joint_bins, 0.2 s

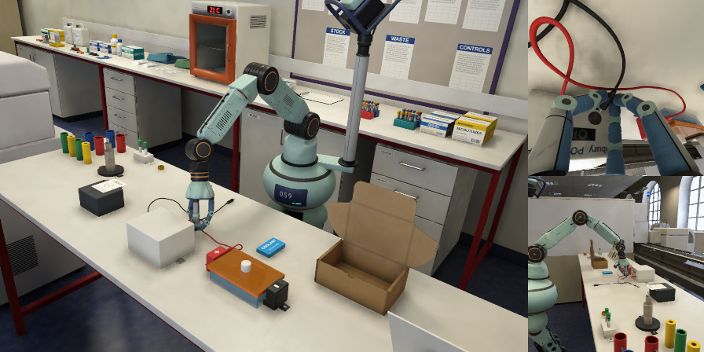R joints 22 42 84 28 39 -109, 605 -174 949, 30 16 -94, 34 90 26, 5, tips 0 -21 146, 4 1 147, -6 1 147. Torso joints 306. Base. Camera 1723 380 1697, -87 -27 -41, -32 95 5

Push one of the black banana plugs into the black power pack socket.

128 128 128 128 128 128 22 128 128 128 128 128 128 128 128 128 128 128 128 128
